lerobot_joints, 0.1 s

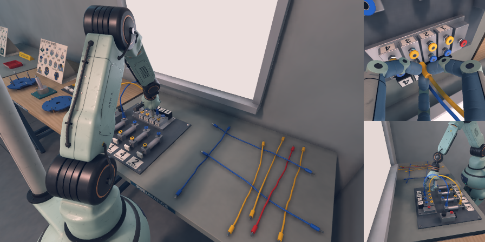R joints -23 30 110 -130 -14 106, 502 273 104, 32 36 -88, 57 67 48, 10, tips 0 -13 131, 12 6 131, -12 6 132. Torso joints 303. Base. Camera -120 -369 693, 65 46 -60, 57 -82 -1
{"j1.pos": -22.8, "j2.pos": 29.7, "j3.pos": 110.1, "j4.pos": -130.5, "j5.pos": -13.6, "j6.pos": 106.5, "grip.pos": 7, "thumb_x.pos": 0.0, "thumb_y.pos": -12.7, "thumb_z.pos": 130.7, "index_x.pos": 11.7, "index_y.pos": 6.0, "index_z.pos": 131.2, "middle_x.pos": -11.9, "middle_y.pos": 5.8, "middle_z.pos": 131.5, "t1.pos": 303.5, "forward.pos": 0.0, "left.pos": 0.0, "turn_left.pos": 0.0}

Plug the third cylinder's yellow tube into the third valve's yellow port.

{"j1.pos": -22.7, "j2.pos": 30.2, "j3.pos": 109.8, "j4.pos": -129.8, "j5.pos": -13.5, "j6.pos": 105.7, "grip.pos": 0, "thumb_x.pos": 0.0, "thumb_y.pos": -11.8, "thumb_z.pos": 130.7, "index_x.pos": -1.0, "index_y.pos": 4.8, "index_z.pos": 123.5, "middle_x.pos": 1.1, "middle_y.pos": 4.6, "middle_z.pos": 122.8, "t1.pos": 303.5, "forward.pos": 0.0, "left.pos": -0.2, "turn_left.pos": 0.0}
